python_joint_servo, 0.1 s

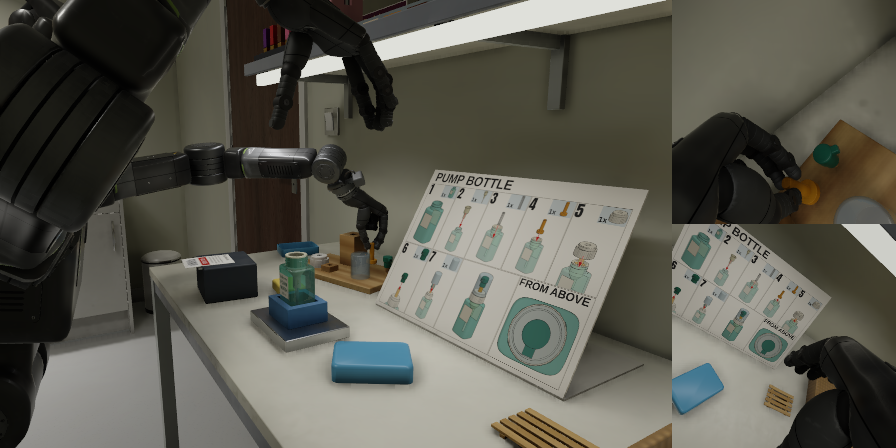R joints 156 68 -92 104 -79 103 -143, 395 -348 360, 0 0 -100, 100 0 0, 96, tips 15 -12 123, 21 106 124, 4 106 125, -13 107 122, -28 104 102. L joints 107 24 -96 64 70 -64 50, 716 149 77, 0 0 -100, -100 -6 0, 4, tips 15 -36 124, 24 -55 125, 6 -55 125, -10 -41 64, -21 -39 58. Torso joints 182. Base. Camera 175 -870 347, 39 90 -19, 92 -40 -1
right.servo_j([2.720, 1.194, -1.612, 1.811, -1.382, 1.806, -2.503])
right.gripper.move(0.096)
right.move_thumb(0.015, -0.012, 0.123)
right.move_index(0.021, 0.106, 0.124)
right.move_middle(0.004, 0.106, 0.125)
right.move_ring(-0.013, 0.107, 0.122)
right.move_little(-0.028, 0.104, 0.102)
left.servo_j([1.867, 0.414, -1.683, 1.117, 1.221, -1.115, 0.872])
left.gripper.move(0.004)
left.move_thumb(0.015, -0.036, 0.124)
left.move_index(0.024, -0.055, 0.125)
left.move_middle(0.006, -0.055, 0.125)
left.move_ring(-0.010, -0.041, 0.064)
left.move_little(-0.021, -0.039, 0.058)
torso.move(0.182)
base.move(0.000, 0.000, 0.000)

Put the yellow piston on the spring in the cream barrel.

left.servo_j([1.933, 0.434, -1.645, 1.208, 1.245, -1.190, 0.876])
left.gripper.move(0.000)
left.move_thumb(0.016, -0.043, 0.122)
left.move_index(0.023, -0.052, 0.124)
left.move_middle(0.006, -0.052, 0.124)
left.move_ring(-0.010, -0.041, 0.062)
left.move_little(-0.020, -0.039, 0.056)
